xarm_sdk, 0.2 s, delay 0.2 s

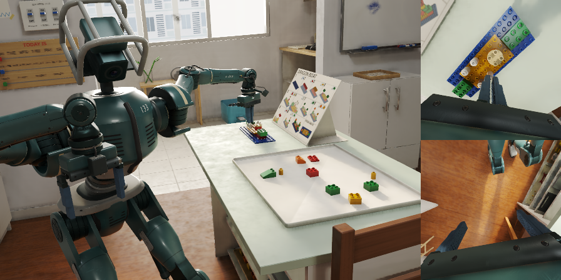R 343 -237 182, 0 0 -100, 0 100 0, 110. L -72 759 73, 0 0 -100, -2 -100 0, 5. Base. Camera 1091 -579 558, -70 65 -31, 69 72 -7
right.set_servo_cartesian([342.6, -236.8, 181.9, -180.0, 0.0, 180.0])
right.set_gripper_position(850)
left.set_servo_cartesian([-72.5, 759.3, 73.5, -179.8, -0.1, -1.1])
left.set_gripper_position(41)
base.move(0.0, 0.0, 0.0)

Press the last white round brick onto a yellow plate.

right.set_servo_cartesian([342.5, -236.9, 182.0, -180.0, 0.0, 180.0])
left.set_servo_cartesian([-72.5, 759.3, 71.9, -179.8, -0.2, -1.1])
left.set_gripper_position(0)
base.move(-0.1, 0.0, 0.0)
